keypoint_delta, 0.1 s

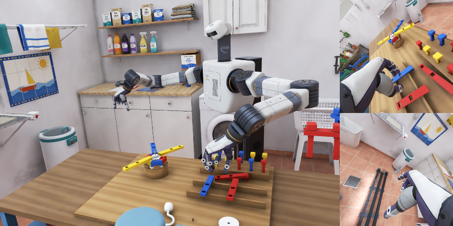R -333 419 1628, -2 100 -3, -80 0 59, 72, tips 16 -12 123, 15 105 123, 6 43 75, -10 40 66, -22 39 59. L 135 461 854, -1 100 0, 90 1 -44, 32, tips 15 -23 124, 24 -71 125, 7 -71 126, -10 -40 66, -21 -40 59. Base. Camera 570, -2 28 96, 100 8 0

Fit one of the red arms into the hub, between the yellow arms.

R500500500496501502503501497t500500500i500500500m500500500r500500500l500500499 L535512484499500506505500497t500500500i500500500r500500500l500500500 B500500500
